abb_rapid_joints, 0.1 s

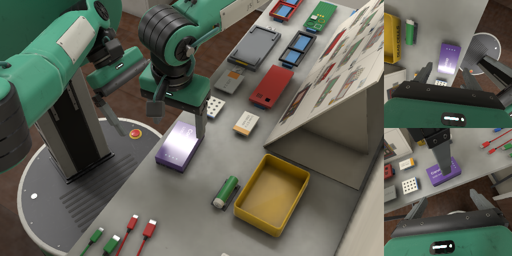R joints 106 -5 -101 136 -118 98 -46, 340 68 45, 64 9 -76, 14 -99 0, 110. L joints 105 34 -95 124 102 -86 26, 433 89 82, 0 -1 -100, -89 -46 1, 78. Torso joints 518. Camera 861 -170 704, -51 34 -79, 61 79 -5
T_ROB_R: MoveAbsJ [105.6,-5.2,-101.5,136.0,-117.7,98.2,-45.9], vmax, fine, tool0;
T_ROB_R: g_MoveTo 110.0;
T_ROB_L: MoveAbsJ [104.8,34.2,-95.0,123.8,101.9,-85.6,25.9], vmax, fine, tool0;
T_ROB_L: g_MoveTo 78.0;
Set_torso [517.9];

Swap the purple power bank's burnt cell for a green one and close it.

T_ROB_R: MoveAbsJ [105.3,-6.8,-102.2,135.8,-118.7,99.0,-44.4], vmax, fine, tool0;
T_ROB_L: MoveAbsJ [104.2,33.6,-95.1,123.9,101.3,-85.1,25.4], vmax, fine, tool0;
